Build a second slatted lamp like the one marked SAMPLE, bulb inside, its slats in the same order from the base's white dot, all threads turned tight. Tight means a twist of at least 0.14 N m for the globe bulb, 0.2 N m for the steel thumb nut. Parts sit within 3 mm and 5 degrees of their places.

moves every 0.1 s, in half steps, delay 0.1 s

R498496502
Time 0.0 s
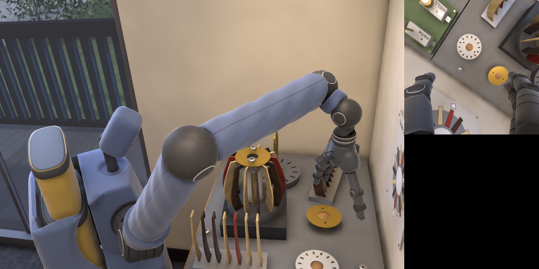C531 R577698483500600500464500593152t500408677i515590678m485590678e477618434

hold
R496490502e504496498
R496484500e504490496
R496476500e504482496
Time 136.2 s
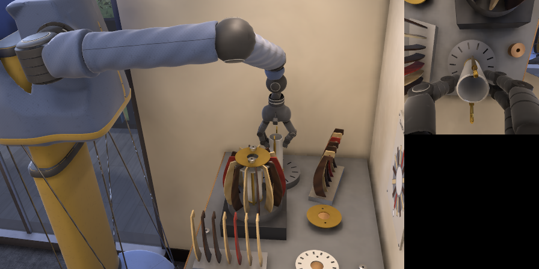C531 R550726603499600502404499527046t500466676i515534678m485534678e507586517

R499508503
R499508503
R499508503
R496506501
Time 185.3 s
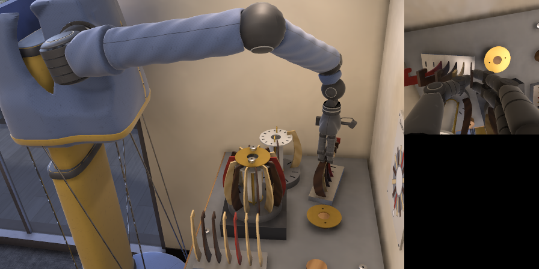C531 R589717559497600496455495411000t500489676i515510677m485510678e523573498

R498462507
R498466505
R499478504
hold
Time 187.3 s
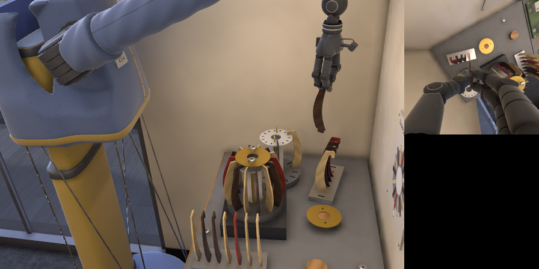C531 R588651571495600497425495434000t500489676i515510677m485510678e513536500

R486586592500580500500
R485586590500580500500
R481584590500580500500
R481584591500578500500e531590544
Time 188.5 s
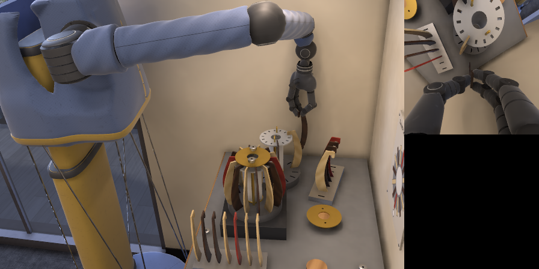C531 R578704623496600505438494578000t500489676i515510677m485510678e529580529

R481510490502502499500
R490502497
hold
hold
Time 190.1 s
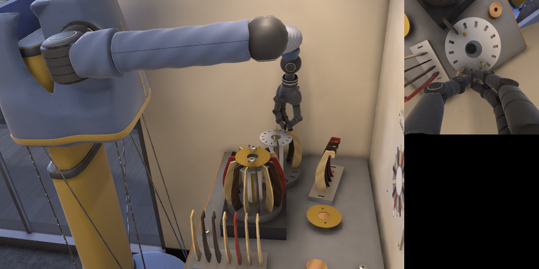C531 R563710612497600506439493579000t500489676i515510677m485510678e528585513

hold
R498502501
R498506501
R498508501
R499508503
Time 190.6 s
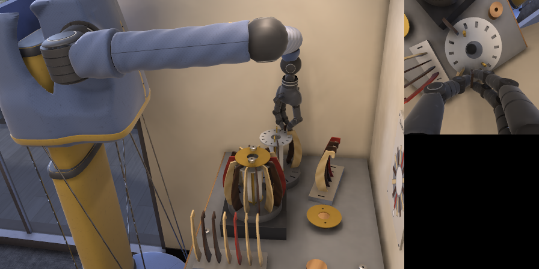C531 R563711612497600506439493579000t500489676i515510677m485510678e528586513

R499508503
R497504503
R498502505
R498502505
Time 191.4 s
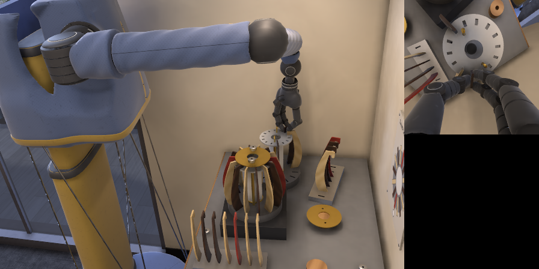C531 R563714613497600506439494579000t500489676i515510677m485510678e528587514

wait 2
Rt500515493i500487495m500487495
Rt500501500i500499500m500499500
Rt500499500i500501500m500501500
Rt500498500i500502500m500502500
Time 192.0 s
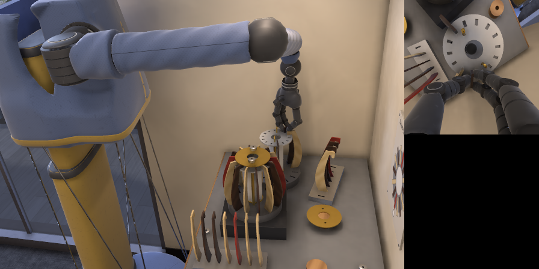C531 R563714612497600506439494579000t500488676i515511678m485511678e528587514

Rt500497499i500503499m500503499
hold
Rt500497500i500502500
Ri500501500
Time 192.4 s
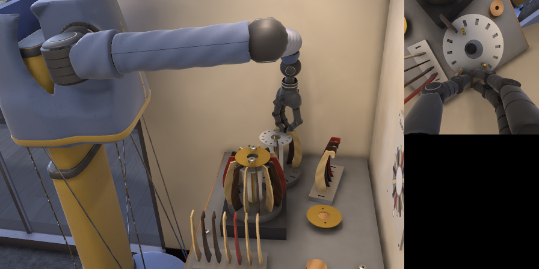C531 R562713613497600506439494579005t500486675i515514677m485514678e528587514

Rm500501500
R498496501t500497500
R498490501
R498484501
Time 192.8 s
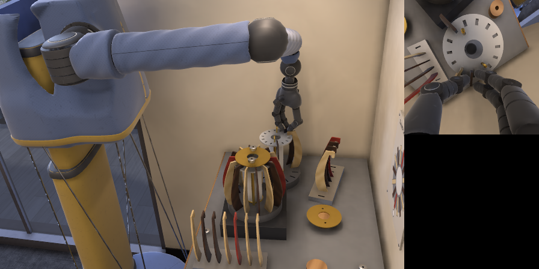C531 R562713613497600506439493579007t500485675i515515677m485515678e528587514

R499474503t500498501
R501462502497502499500t500500501m500501500
R518458491497518499500i500501501
R553466475496542499500
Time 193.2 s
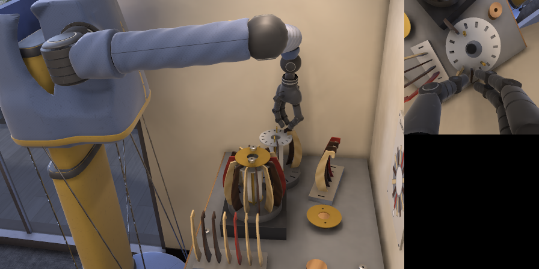C531 R563708612497600505440494580010t500482676i515515677m485515678e528584513

R580480457494564500500m500501500e500482506
R595490450493574498500t500499500i500501500e502480516
R603494449491578499500e503478533
R601500450491580499500e505492545
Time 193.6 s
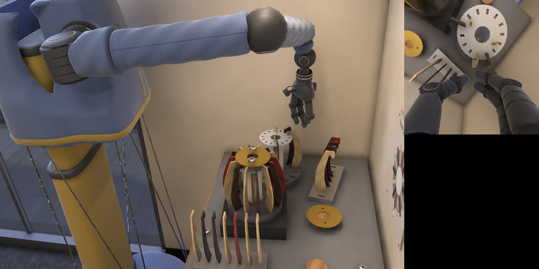C531 R579703604499600502478498598011t500483676i515516678m485516678e528580514

R597500451491578499500
R586508455492570501500
R566518464494552500500e507526550
R534528482496526499500e505512543
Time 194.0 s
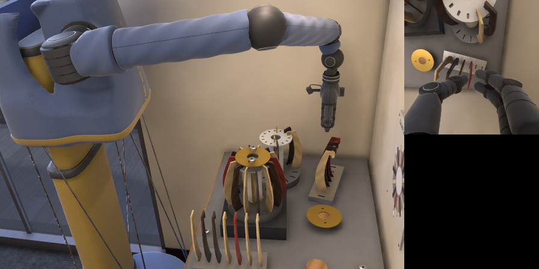C531 R600705592497600497534504594012t500482676i515516678m485516678e529582522

R508524497497508499500e502510525
hold
hold
hold
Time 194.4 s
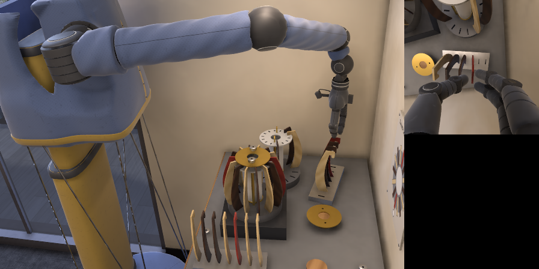C531 R604710590496600496545506589012t500482676i515516678m485516678e529583527

hold
R502516506
R503532508
R502536506
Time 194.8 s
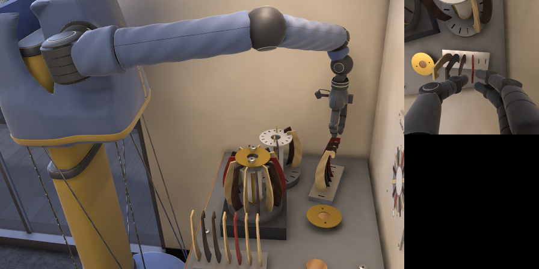C531 R605711590497600496545505589012t500482676i515516678m485516678e529584528

R499528503499500498500
R496516501
hold
hold
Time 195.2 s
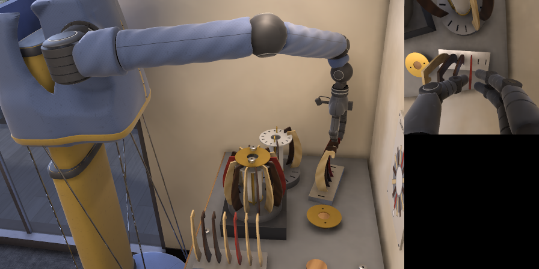C531 R605717590497600495545505589012t500482676i515516678m485516678e530588529

hold
R499498503t500504500i500496500m500497500
Ri500495500m500496500
Rt500504500m500496500
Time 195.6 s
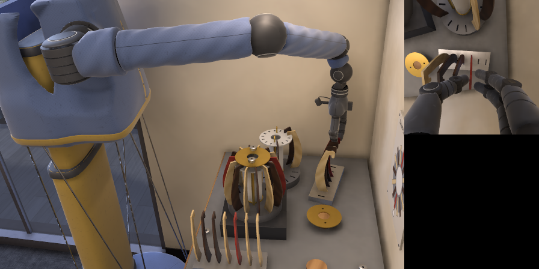C531 R605717590497600495545505589009t500484676i515515678m485515678e530588529

Rt500504500i500495500m500496500
Rt500504500i500495500m500496500
Rt500499500i500498500m500496500
Rt500501500m500499500
Rt500512495i500491496m500492497
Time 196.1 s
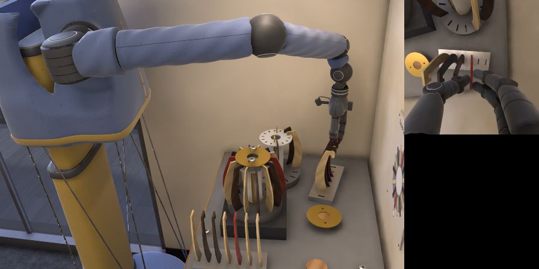C531 R605717590497600495545505589003t500485677i515511679m485511678e530588529

Rt500524488i500483492m500485493
Rt500530483i500477488m500478489
R498494501
R496478501i500477488m500478489
R496462501
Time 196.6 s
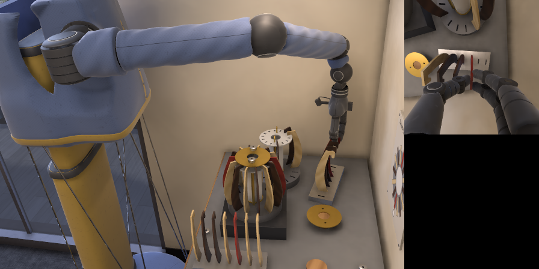C531 R605717590497600495545505589000t500489676i515510678m485510678e530588529

R496460501
R499468503
R499480503
hold
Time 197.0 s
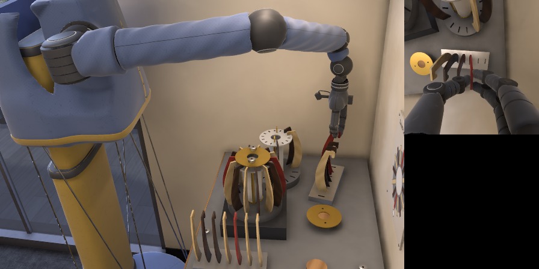C531 R605710590498600495545505589000t500489676i515510678m485510678e529584527

hold
hold
hold
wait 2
R496498501
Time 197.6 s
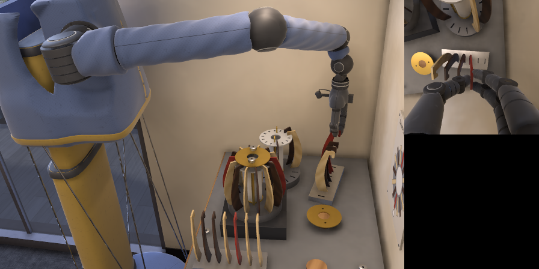C531 R605710590497600495545505589000t500489676i515510678m485510678e529584527

hold
hold
hold
R480488516
R458478532500496500500e499484504
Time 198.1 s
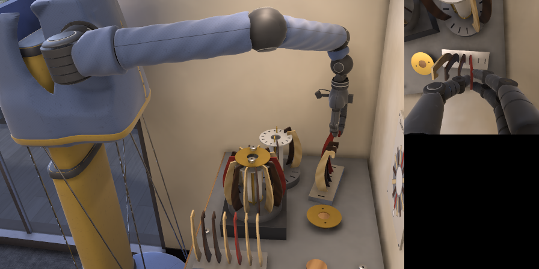C531 R605710590497600495545505589000t500489676i515510678m485510678e529584527

R436464548500484500500e497468497
R424452554500468500500e495456498
R434446540502442499500e493448492
R454446520502418499500e490440489
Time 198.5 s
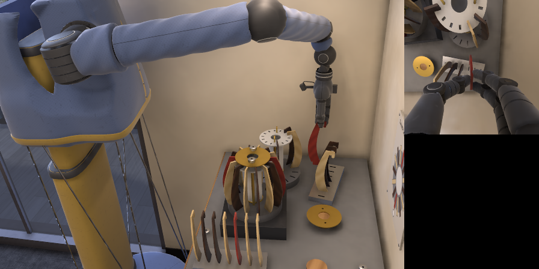C531 R591702600499600495529505596000t500489676i515510678m485510678e529576525

R470450504503406501500e487436488
R478454499503404503500e485438488
R482454496503406503500e484438491
R482452496503406503500e482434496
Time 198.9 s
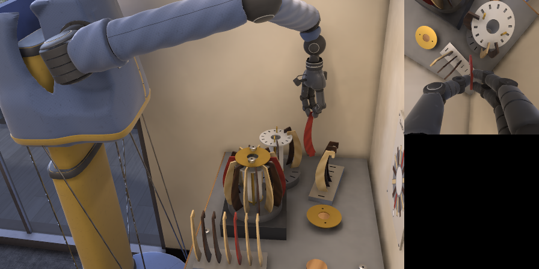C531 R585692600502600498461503592000t500489676i515510678m485510678e526561521

R482452496503406503500
R482452498503406503500
R482452498501406504500
R482452496501406504500e477436519
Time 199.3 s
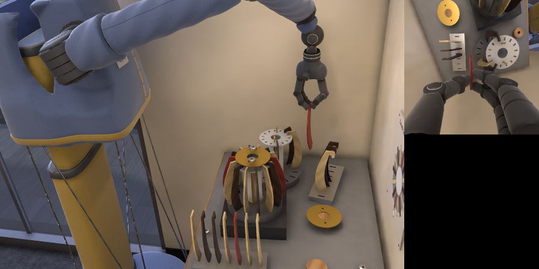C531 R582682599500600501410500545000t500489676i515510678m485510678e521547520

R482454498501406504500
R482454498499406504500
R482454498499406503500
R482454498499404503500e471438538
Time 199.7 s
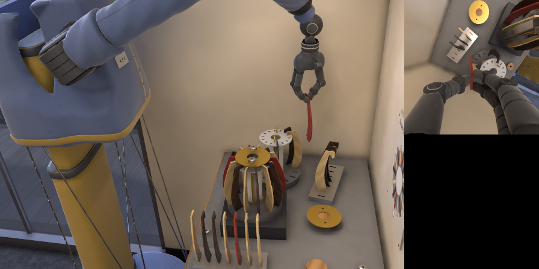C531 R578672598497600500403497476000t500489676i515510678m485510678e515532524

R480456497499406503500e469438543
R478460499497406503500e468442547
R478484499497406503500t500527485i500477489m500477488e474458547
R479516501497414503500e489484542
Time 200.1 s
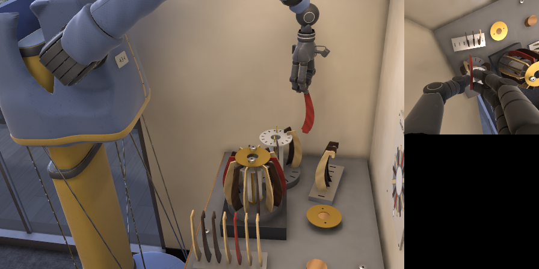C531 R574664597497600496443495418000t500489676i515510678m485510678e508517532

R482560502498446501500e522536509
R482592504500478500500e545572490
R484596503e551588478
R487580505e547590466
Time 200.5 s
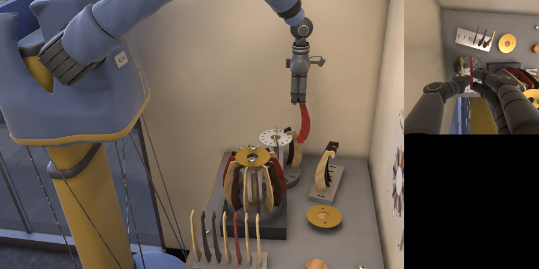C531 R570679597497600494473494404000t500489676i515510678m485510677e510521536

R483568506e545594459
R481566507e540594463
R481566507e532580482
R484564508e525566498
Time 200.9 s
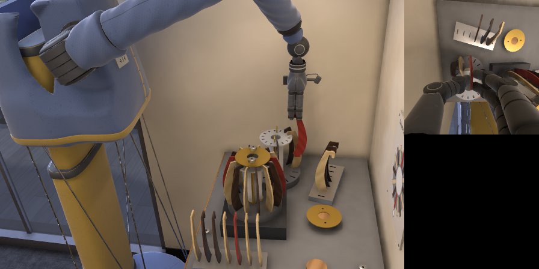C531 R567694598497600495473494404000t500489676i515510678m485510677e519540528

R487556507e521562495
R489548506e519562487
R494538502e516554490
R496532501
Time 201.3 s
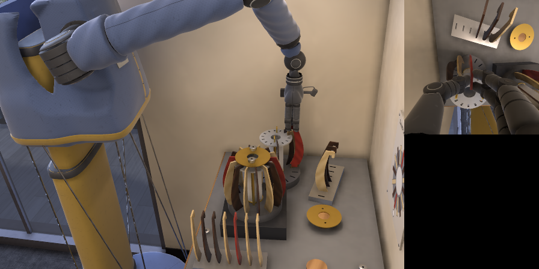C531 R565706599497600495473494404000t500489676i515510678m485510677e524553526

R497518503
hold
hold
hold
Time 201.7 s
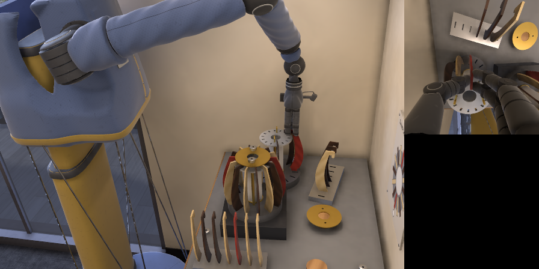C531 R565710599497600495473494404000t500489676i515510678m485510677e525557526

hold
R503500501
R503504501
R501506502
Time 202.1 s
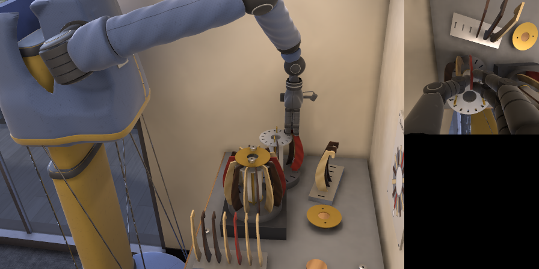C531 R565710598497600495473494404000t500489676i515510678m485510677e525557526

R499508503
R497508503
R497506503
hold
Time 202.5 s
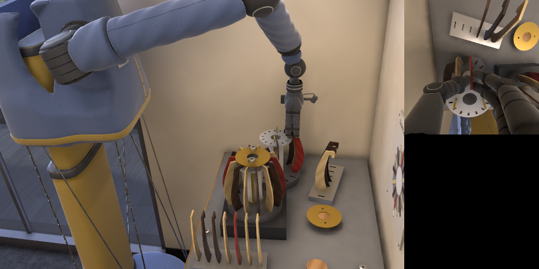C531 R566712598497600495473494404000t500489676i515510678m485510677e525559526

R496502501
R496502501
hold
R499498503
